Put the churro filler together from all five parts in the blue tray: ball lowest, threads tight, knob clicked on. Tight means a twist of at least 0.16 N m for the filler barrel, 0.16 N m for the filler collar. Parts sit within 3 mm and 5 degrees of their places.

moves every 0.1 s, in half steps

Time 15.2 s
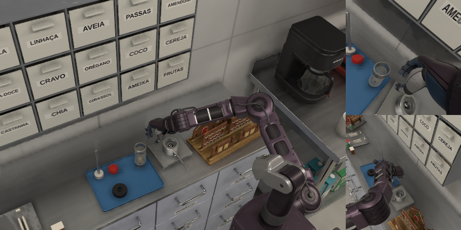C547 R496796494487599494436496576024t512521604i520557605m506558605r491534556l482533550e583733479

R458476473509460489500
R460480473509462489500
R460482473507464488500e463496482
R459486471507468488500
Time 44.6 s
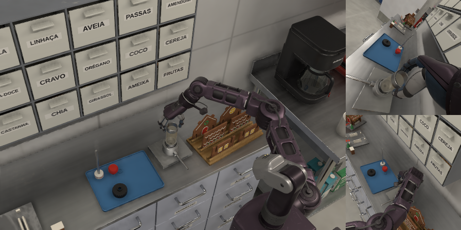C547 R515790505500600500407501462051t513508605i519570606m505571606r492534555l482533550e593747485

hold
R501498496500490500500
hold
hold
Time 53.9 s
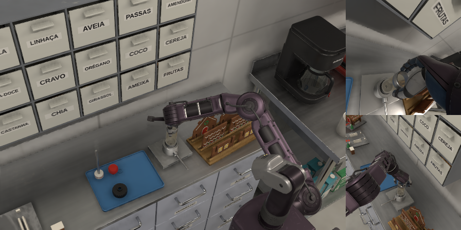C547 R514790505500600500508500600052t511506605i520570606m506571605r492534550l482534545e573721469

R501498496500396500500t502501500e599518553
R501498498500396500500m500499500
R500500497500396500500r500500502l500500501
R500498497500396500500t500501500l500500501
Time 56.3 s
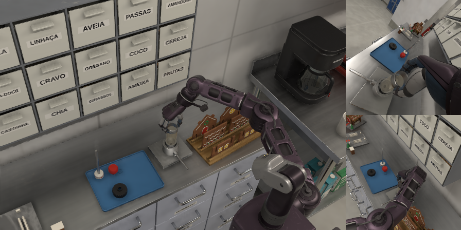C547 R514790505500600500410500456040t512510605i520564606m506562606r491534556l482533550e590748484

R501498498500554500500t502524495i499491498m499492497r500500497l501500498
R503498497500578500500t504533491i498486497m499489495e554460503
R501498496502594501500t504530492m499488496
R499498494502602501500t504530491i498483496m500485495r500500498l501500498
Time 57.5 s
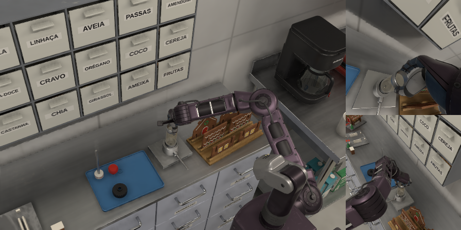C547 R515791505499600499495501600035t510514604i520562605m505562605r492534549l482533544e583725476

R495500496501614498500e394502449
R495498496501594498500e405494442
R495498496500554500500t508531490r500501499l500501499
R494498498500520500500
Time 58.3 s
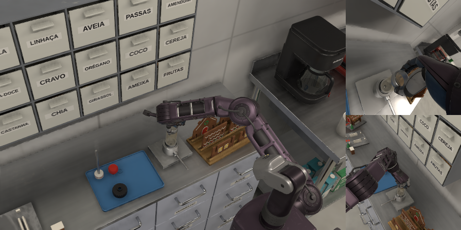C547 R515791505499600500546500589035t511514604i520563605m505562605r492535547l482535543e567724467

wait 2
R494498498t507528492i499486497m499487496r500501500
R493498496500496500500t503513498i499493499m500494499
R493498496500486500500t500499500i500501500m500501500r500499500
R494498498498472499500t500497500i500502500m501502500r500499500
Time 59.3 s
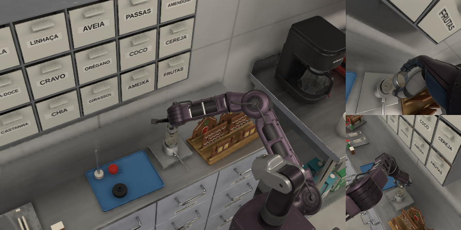C547 R514791505500600500493500600051t512506605i520571606m506570606r492534549l482534544e580722473

R501498498500392500500t501501500m500501500l501499505
R500498497500390500500r500500502
R500498497500394500500l501499503
R500498497499398502500l500499502
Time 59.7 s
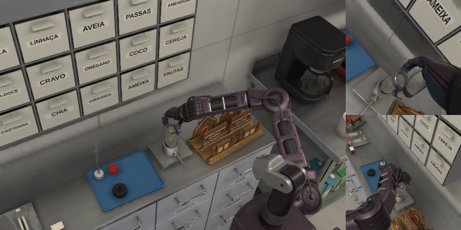C547 R515791504501600500428501569051t512507604i520571606m506571606r492534552l482533548e596727480

R498500499499402502500t500501500r500500502l500500501
R498500499500404500500l500500501e522588526
R498500499500402500500
R500500500500398500500r500500502
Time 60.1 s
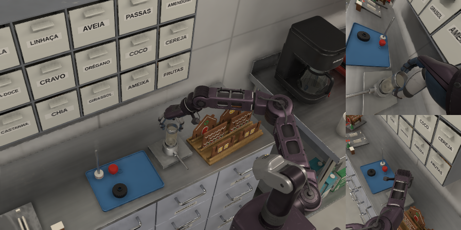C547 R515790505501600500400501509050t512508604i520571606m506571606r492534554l482533550e601742485

R500500497499416502500
R499500494499450502500
hold
hold
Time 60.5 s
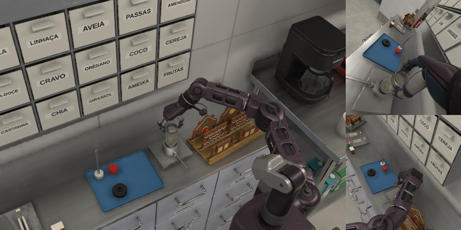C547 R514791505500600500404500471050t512508604i520571606m506571606r492534556l482533550e596749485

hold
hold
hold
R498498499500502500500t500505500i500496500m500495500
hold
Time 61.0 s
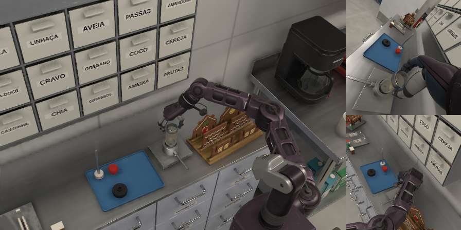C547 R515791505500600500404500471049t513509605i520570606m506570606r492534556l482533550e596749485

R500498497500504500500t500505500i500496500m500495500
R500500497500506500500t500504500i500495500m500494500
R500500497500510500500t500499500i500495500m500494500
R498498496500518500500i500495500m500494500
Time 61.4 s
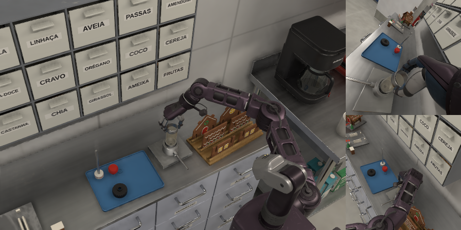C547 R515791505500600499403500475040t512512605i520565606m506564606r492534556l482533550e596749486

R498498496501536498500t501506500i500497500m500497499
R500498497501554498500t502519497i499493499m499493498r500500498l500500498
R503500497502574501500t503529493i499490498m499490496
R501498496502588501500t503528493i499489497m499489496r500500497l501500498
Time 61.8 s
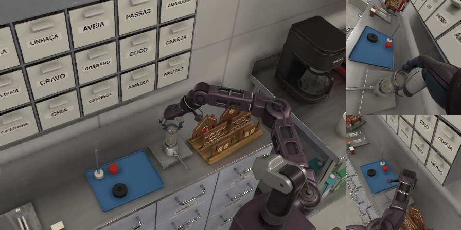C547 R515791505501600500400501509037t512514604i520563606m505562605r492534554l482533549e601744485

R498498496500582503500t504529491i499487496m500487495l501500498
R497498495499568502500t504528492i498485496m500486495r500500498e490456490
R497498495499558502500i498486497r499500498l500500498
R497498495500556500500r499500498l500500498
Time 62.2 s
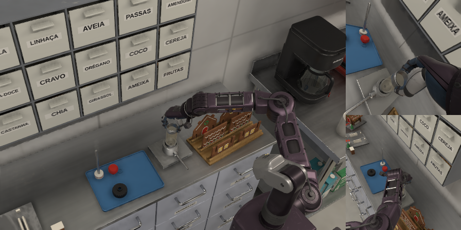C547 R515791505500600499417500555036t511514604i520563605m505562605r492534552l483533547e600735484

R497498495500556500500
R495498496500554500500t506529491r500500498l500500498
R495498496500554500500e463482488
R495498496500554500500
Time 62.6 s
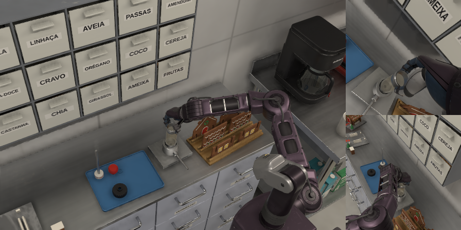C547 R515791505500600500442500582036t511514604i520563605m505562605r492533550l482533544e595732482

R495498496500556500500r500501498l500501499
R495498496500556500500
R495498496500556500500e454488483
R497498495498554499500t510529492r500501499l500501499e448478475
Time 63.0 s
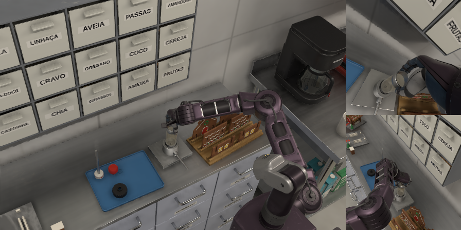C547 R515791505499600500476500597035t507515604i520562605m506563605r492534548l482534543e587730479

R498498496500554497500e444470467
R498498496501554498500t513529492r500501499e443476466
R498498496500546500500
R498498496500534500500
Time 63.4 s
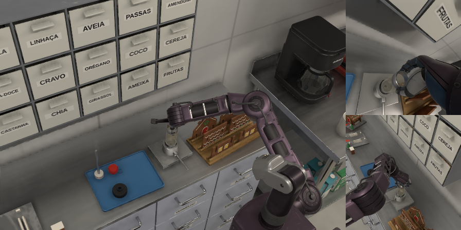C547 R515791505499600500509500600035t506515604i520562605m506563605r492535547l482535543e578725474

R498498496498524499500t516529491r500501500
R500498497500496500500
Rt520529491m498485495
hold
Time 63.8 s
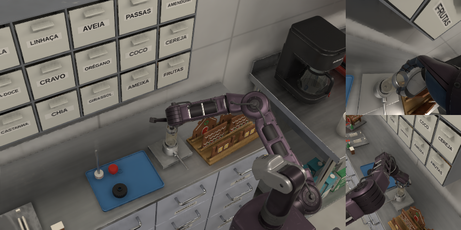C547 R515791505499600500510500599035t506515604i521562605m506563605r492536547l482535543e578726474

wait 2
Rt513522495i498491498m499490497
Rt504506500i499497500m500497500
Rt500499500i500501500m500501500
Rt500497500i500503500m500503500
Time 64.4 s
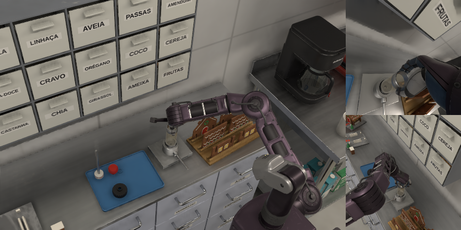C547 R515791505499600500510500599038t505513604i521563605m506564606r492536547l482535543e578726474

Rt502494500i500505500m500505500
R500500497t505492500i499510500m500509500r500499504l501498502
Rt506494500i499506500m500505500r500499503l500499504
Rt505498501r500498506
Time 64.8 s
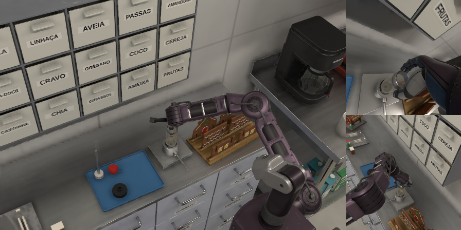C547 R515791505499600500511500599053t510506604i520571605m506571605r492535550l482533545e577726474

R500496497t503501501l500500502
R500486497499498507500r500499504l500500503
R499474494499496514500t501502500
R496462492498494524500r500500502
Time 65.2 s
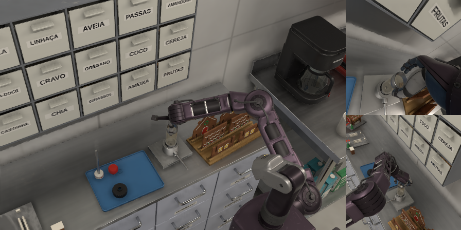C547 R514788505493600499510501600051t512507605i520571605m506571605r492534555l482533548e580725474

R487458487497492532500l501500502
R476466485495490537500
R467480480495490537500e531500510
R462494477495490537500e521506509
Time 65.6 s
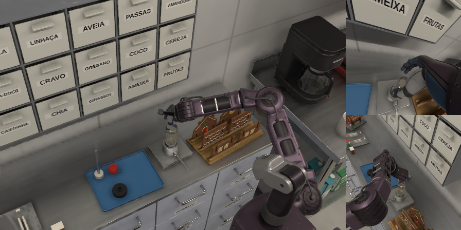C547 R509782502469595495502506600050t513508605i520571605m506571605r492534556l482533550e588723477

R459500474495490537500
R455506473494490539500
R452508473494490539500
R447514470494490539500
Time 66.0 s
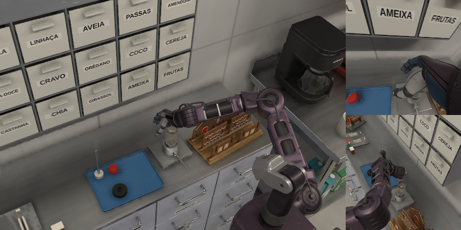C547 R499783497446584489494509599050t513508605i520571605m506571605r492534556l482533550e590727479

R444514467494490539500
R443516466494490539500e490546512
R444516467495490537500e485552511
R443516469497490539500e485562511
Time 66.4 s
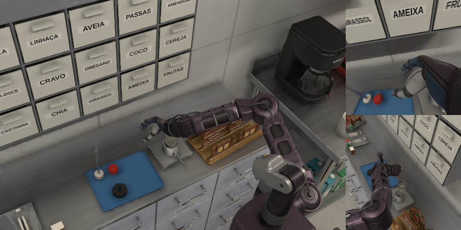C547 R487786491428567482484510598050t513508605i520571605m506571605r492534556l482533550e588736481

R443516469495490540500e487586513
R441516467494490539500e487608510
R445516470495490537500
R446516471497490539500e485624493
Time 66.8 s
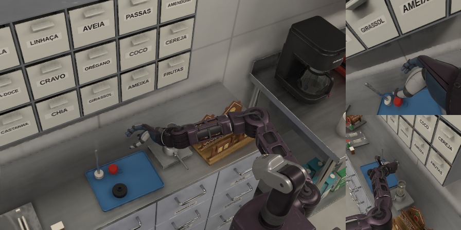C547 R476788485415546474475509596050t513508605i520571605m506571605r492534556l482533550e585754483

R448516472495490540500e481630482
R452514476495492540500e483632470
R454514475497492539500e478622458
R448516472495494535500e466616444
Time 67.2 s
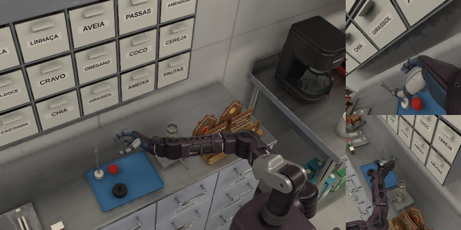C547 R466791480408522467467504594050t513508605i520571605m506571605r492534556l482533550e581778478

R443516471496494530500e454602433
R453514479497496523500e458578437
R469508485499498517500e471550453
R486504491e486528473
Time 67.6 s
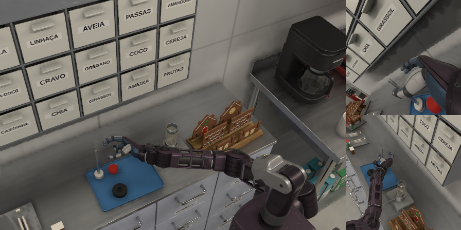C547 R457792476407508464464501593050t513508605i520571605m506571605r492534556l482533550e573793467

Re495512488
R501498498500500500500
hold
R500500497
Rt500501500i500499500m500499500
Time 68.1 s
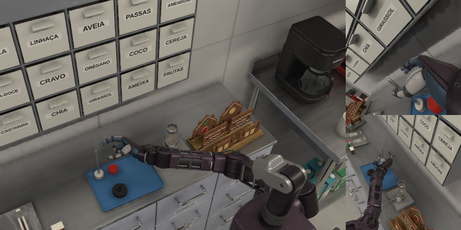C547 R457792476407507464464501593050t513508605i520571605m506571605r492534556l482533550e573794466

R491502492t500511500i500489500m500489500
R479504488502500501500t500508500i500496500m500496500r500500499
R467504483t500504500i500496500m500495500r499500500
R466504482t500504500i500495500m500495500
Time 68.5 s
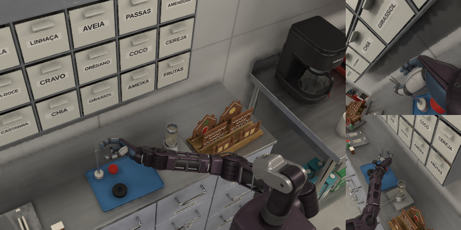C547 R454793475407507463463500593037t513515605i520565606m506565606r492534555l482533550e569795463

R469504485t500505499i500495499m500496499
R475504487t501517496i499490498m499491497r500500498l500500498
R482502490t500505499i500497499m500497499r501500500l500499500
Rt501512497i499493499m500493498r500500498l500500498
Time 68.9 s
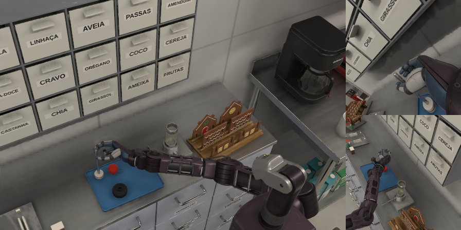C547 R448794472407507463463500593018t513526603i520557604m505557604r491534554l482533549e564795459

Rt499493502i500503501m500502502r500500501l500500501
hold
Rm500504502
hold
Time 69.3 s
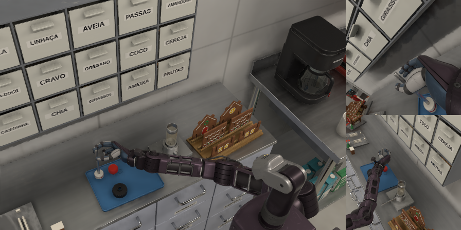C547 R448794472407507464464500593026t512521604i520559605m505559605r491534555l482533550e563795459

Rm500501500
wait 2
Rt500502500m500498500
Rt500506500i500496500m500495500
Rm500495500
Rt500505500i500496500m500495500
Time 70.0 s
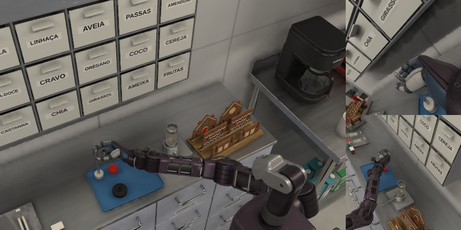C547 R448794472407507464464500593019t512524605i520556605m505555605r491534555l482533550e563795459

Rt500505500i500496500m500495500
Rt500504500i500496500m500495500
Rt500504500i500496500m500495500
Rt500505500i500496500m500494500
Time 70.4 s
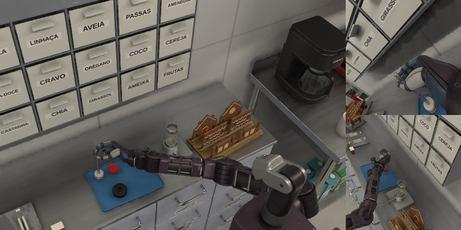C547 R448794472407507464464500593009t512529605i520552605m505550606r491534555l482533550e563795459

Rt500505500i500496500m500494500
Rt500500499i500496500m500499499
Rt500500499i500495500
Ri500495500
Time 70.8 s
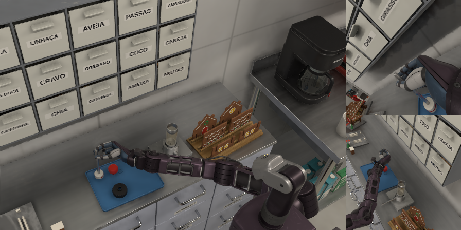C547 R448794472407507464464500593007t512528605i520548606m505549605r491534555l482533550e563795459

Rt500502500i500499500m500499500
Rt501507498i500499499m500496499
Rt501512497i499497498m500494498r500500498l500500498
Rt501513496i499495498m499494497l501500498
Rm499494497r500500497
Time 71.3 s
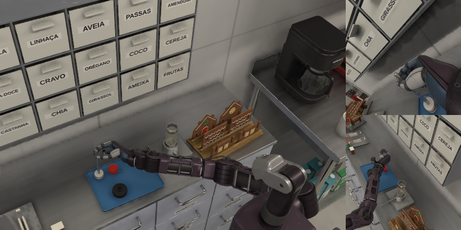C547 R448794472407507464464500593005t513530604i520547605m506548605r492534554l482533549e563795459

R503488497i499494498m499493497l501501498
R503474497502502501500r500500498e503486515
R510452500502506501500r500500498l500500498
R523438506500508500500
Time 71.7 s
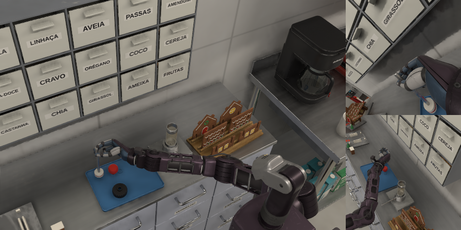C547 R449790472406507465465500594004t512530604i520547605m505547605r492534552l482534547e564793461

R544428516500512500500t502512496m500494497r500500498l500500498
R563430524500514500500
R577434532500516500500r500500498l500501498e560478550
R584440536500516500500e564488542
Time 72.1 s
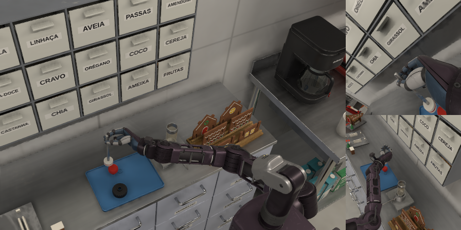C547 R460777478404507474474500597004t512530604i520547605m505547605r492533550l482534545e573788470

R586444537502514501500e566498534
R586448537502514501500r500501499l500501499e567498529
R586448537500514500500e565486531
R586448537500514500500e565478531
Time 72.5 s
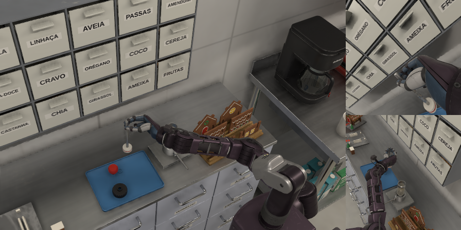C547 R477766486402507484484500599004t512530604i520547605m505547605r492534548l482535543e586787477

R587446539500514500500e568476528
R587446539502514501500r500501499e568472525
R586446537502514501500e567470522
R584448536500514500500e567468519
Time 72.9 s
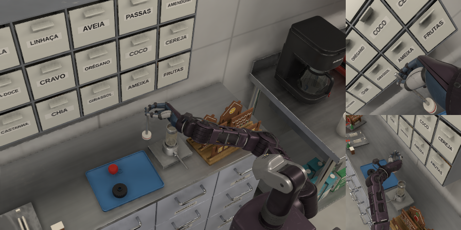C547 R494756494400507494494500600004t512530604i520547605m505547605r492535548l482535543e599781482

R584450536500514500500e568470515
R587454536500516500500e568472509
R577474532500516500500e564484504
R562502525500516500500e554500498
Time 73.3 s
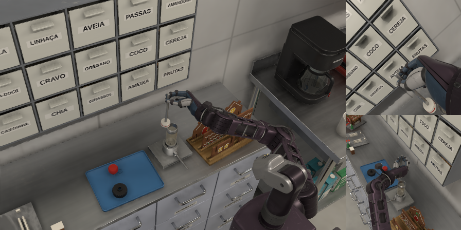C547 R511748502400507504504500600004t512530604i520547605m505547605r492535547l482535543e613776484

R535524514500512500500
R515528504
R501520498
R498510496502502501500
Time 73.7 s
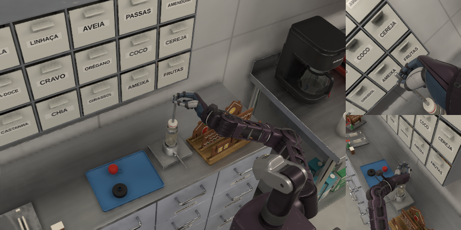C547 R516753504401507509509500600004t512530604i520547605m505547605r492535547l482535543e617779483

hold
hold
hold
hold
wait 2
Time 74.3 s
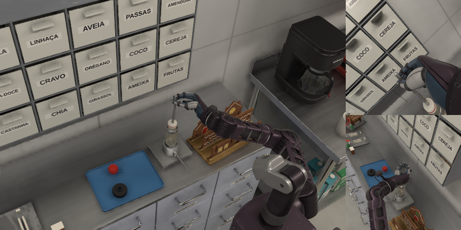C547 R516753504401506510510500599004t512530604i520547605m505547605r492535547l482535543e617780482

hold
R497500497
R498502499
R498506499
R500506500
R500506500
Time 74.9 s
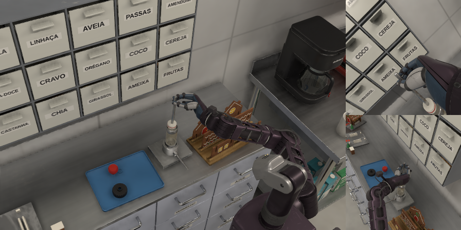C547 R516754505401506510510500599004t512530604i520547605m505547605r492535547l482535543e617780482

R501508498
R501508498
R500508497
R500508497
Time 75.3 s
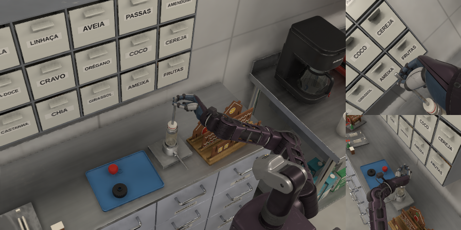C547 R516756505401506510510500599004t512530604i520547605m505547605r492535547l482535543e617782482

R498510496
R498508496
R498508496
R500508497
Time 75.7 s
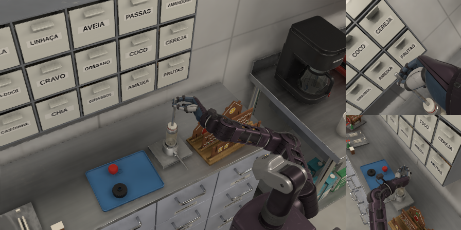C547 R516758505401506510510500599004t512530604i520547605m505547605r492535547l482535543e618783481

hold
hold
hold
R498518496
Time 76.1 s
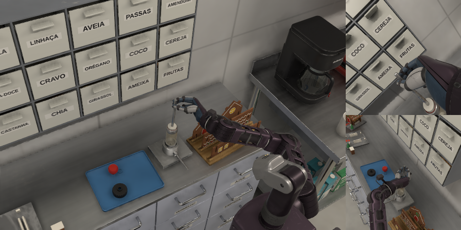C547 R516759505401506510510500599004t512530604i520547605m505547605r492535547l482535543e618783481

R498538496e509516492
R498560496
R498570496e509546476
R497574495e505560468
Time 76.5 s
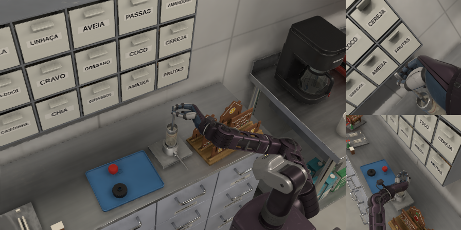C547 R516769505401506510510500599004t512530604i520547605m505547605r492535547l482535543e619789478

R498564496e506552471
R498548496e503538477
R500530497e501528483
R500520497e500522484
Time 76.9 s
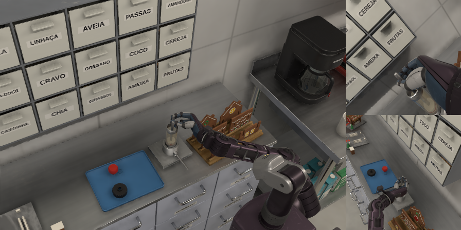C547 R516780505401506510510500599004t512530604i520547605m505547605r492535547l482535543e620798473

R500514497e500520487
R500508497e499512492
Re500506497
hold
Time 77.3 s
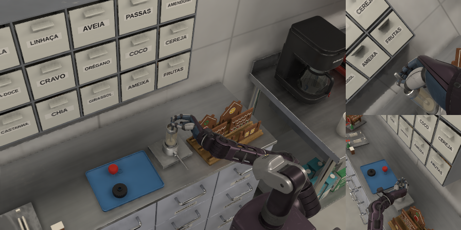C547 R516782505401506510510500599004t513530604i520547605m505547605r492535547l482535543e620800472

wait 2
Rt500506498i499497499m500497499
Rt501500500i500499500m500499500
Rt500498500i500502500m500502500
Rt500496500i500504500m500504500
Rt500490500i500512500m500512500r500500501l500500501
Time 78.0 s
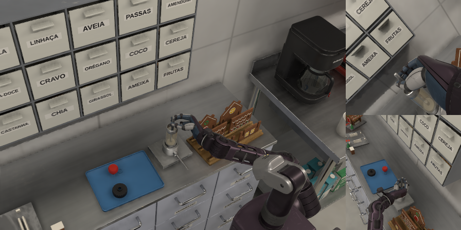C547 R516782505401506510510500599010t512527605i520550605m505550605r492535547l482535543e620800472

Rt500478500i500520500m500521500l501498503
Rt500473500i500526501m500525501r500499505l500499503
Ri500522500m500521500r500499504l500498504
Rl500499503
